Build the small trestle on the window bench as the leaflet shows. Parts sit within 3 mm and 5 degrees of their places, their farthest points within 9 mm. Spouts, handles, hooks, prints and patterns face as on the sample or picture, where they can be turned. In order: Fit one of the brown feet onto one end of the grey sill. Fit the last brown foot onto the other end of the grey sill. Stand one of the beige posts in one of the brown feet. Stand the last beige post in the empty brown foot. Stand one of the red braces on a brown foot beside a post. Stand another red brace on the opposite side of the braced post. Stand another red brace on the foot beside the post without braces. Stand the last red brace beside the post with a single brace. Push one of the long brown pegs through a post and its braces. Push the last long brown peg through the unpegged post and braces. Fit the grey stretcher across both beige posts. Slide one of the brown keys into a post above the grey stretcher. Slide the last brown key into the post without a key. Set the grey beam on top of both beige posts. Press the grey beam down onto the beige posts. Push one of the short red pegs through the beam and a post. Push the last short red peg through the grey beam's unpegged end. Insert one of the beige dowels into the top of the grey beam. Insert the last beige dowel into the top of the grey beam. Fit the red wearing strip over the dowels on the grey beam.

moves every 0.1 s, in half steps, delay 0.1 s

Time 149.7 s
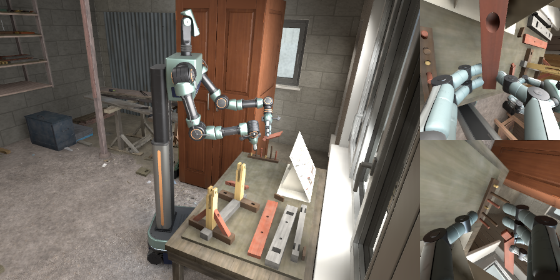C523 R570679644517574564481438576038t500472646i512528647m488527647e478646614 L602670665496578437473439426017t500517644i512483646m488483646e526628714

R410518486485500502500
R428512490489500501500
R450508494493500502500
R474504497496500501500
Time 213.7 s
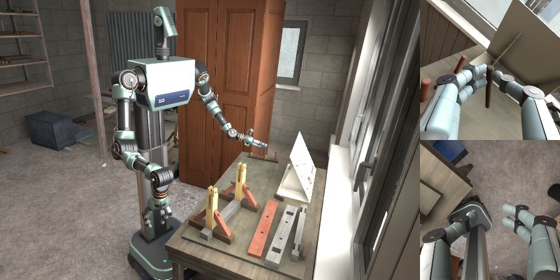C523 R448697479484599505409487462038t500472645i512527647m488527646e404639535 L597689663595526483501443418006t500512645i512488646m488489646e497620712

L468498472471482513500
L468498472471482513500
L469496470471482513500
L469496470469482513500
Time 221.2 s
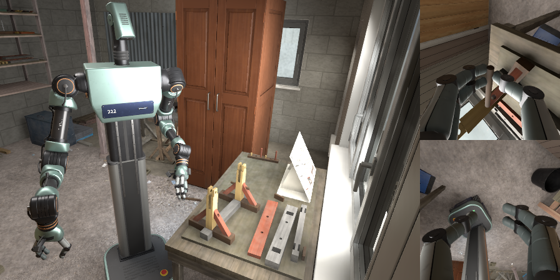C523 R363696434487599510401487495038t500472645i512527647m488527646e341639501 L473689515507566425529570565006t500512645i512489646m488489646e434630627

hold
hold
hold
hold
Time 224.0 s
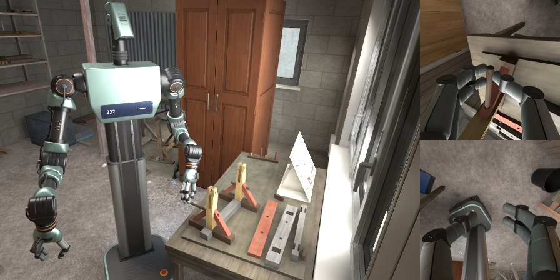C523 R362697433487599511401488495038t500472645i512527647m488527646e340639501 L480695516493584447547550573006t500512645i512489646m488489646e456638621

L509498495
L510498496
L510498496
L506498497
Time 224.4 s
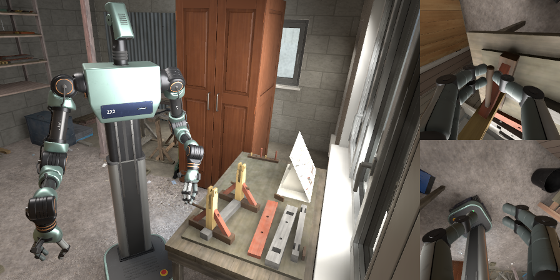C523 R362697433487599511401488495038t500472645i512527647m488527646e340639501 L482695514493584447547550573006t500512645i512489646m488489646e458639620

hold
hold
L503500500
L506500497
L507498496
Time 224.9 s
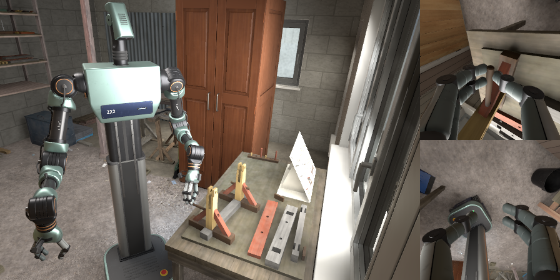C523 R362697433487599511401488495038t500472645i512527647m488527646e340639501 L483695513493584447547550573006t500512645i512489646m488489646e459639619

L507498496
L507498496
L506498497
L506498497
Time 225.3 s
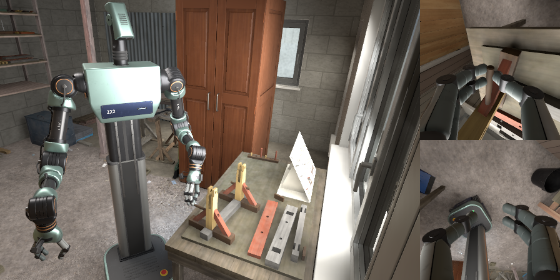C523 R362697433487599511401487495038t500472645i512527647m488527646e340639501 L485695512493584447547550573006t500512645i512489646m488489646e461639618

L509498497
hold
hold
hold
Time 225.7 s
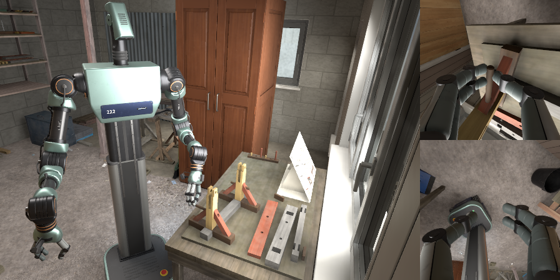C523 R362697433487599511401487495038t500472645i512527647m488527646e340639501 L486695512493584447547550573006t500512645i512489646m488489646e462639617

L506498497
L512498492
L517500489
L517500489
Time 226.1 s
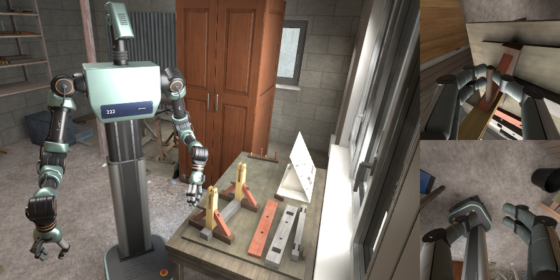C523 R362697433487599510401488495038t500472645i512527647m488527646e340639501 L488695510493584447547550573006t500512645i512489646m488489646e464640616

L516498491
L516498491
L514498492
L514498492
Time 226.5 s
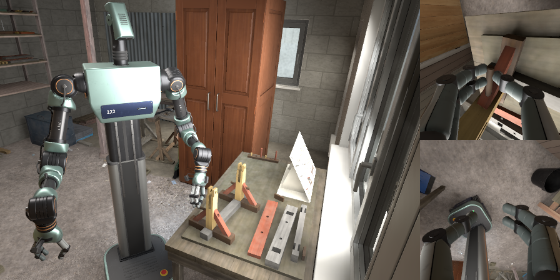C523 R362697433487599511401488495038t500472645i512527647m488527646e340639501 L492695508493584447547550573006t500512645i512489646m488489646e468640613

L516498491
L514498492
L509498495
hold
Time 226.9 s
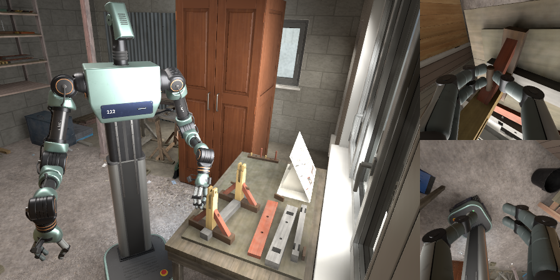C523 R362697433487599511401487495038t500472645i512527647m488527646e340639501 L495695506493584447547550573006t500512645i512489646m488489646e471641611

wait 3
Lt500493497i500506498m500506498
Lt500497499i500502499m500502499
Lt500501500i500499500m500499500
Lt500502500i500498500m500498500
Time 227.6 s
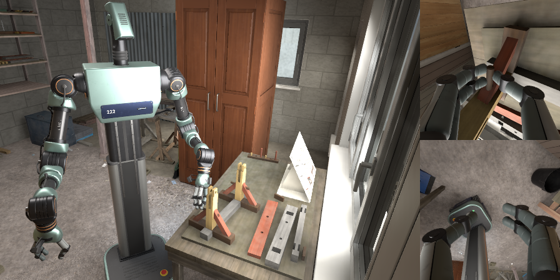C523 R362697433487599511401487495038t500472645i512527647m488527646e340639501 L495695506493584447547550573007t500512645i512488646m488488646e471641611

Lt500503500i500497500m500497500
Lt500504500i500496500m500496500
Lt500505500i500495500m500495500
Lt500504500
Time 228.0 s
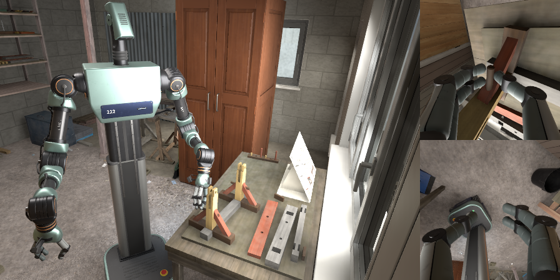C523 R362697433487599511401487495038t500472645i512527647m488527646e340639501 L495695506493584447547550573015t500516645i512484646m488485646e471641611

Lt500503500
hold
L498498504m500499500
L490500512
